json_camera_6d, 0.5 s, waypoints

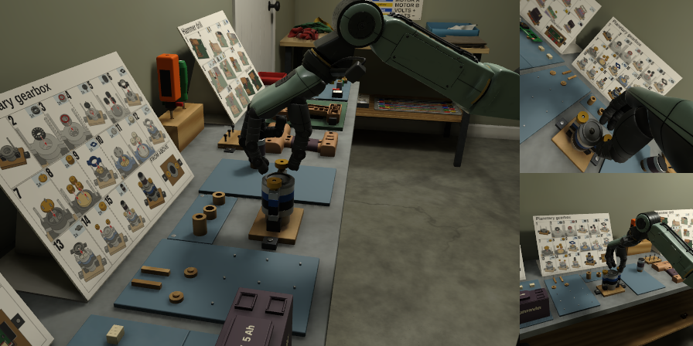R 29 -20 830, 1 91 42, -100 -1 4, 32, tips 15 27 149, 31 79 150, 8 79 150, -13 49 79. Camera 437, 0 -91 -42
{"arm": {"position": [0.029, -0.020, 0.830], "rotation": [-0.040, 0.419, -0.907, -0.999, -0.010, 0.039], "gripper": 0.032, "thumb": [0.015, 0.027, 0.149], "index": [0.031, 0.079, 0.150], "middle": [0.008, 0.079, 0.150], "ring": [-0.013, 0.049, 0.079]}}

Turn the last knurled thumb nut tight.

{"arm": {"position": [0.033, -0.035, 0.864], "rotation": [-0.041, 0.419, -0.907, -0.999, -0.015, 0.039], "gripper": 0.026, "thumb": [0.020, 0.034, 0.149], "index": [0.031, 0.079, 0.150], "middle": [0.008, 0.079, 0.150], "ring": [-0.013, 0.048, 0.079]}}
